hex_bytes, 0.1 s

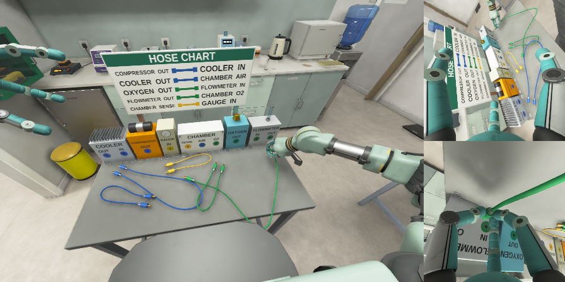R 286 568 502, -24 83 51, -96 -12 -26, 8, tips 0 -25 145, 6 2 147, -4 1 147. L -332 153 291, 75 56 36, 16 38 -91, 142, tips 0 82 147, 71 -41 147, -71 -41 147. Base. Camera 1483, 0 70 71, 100 0 0

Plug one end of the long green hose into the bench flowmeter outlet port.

7C37B484581F7FB82DD3E800800800800800800800800800800800800800800800000800800800800800800800800800800800800
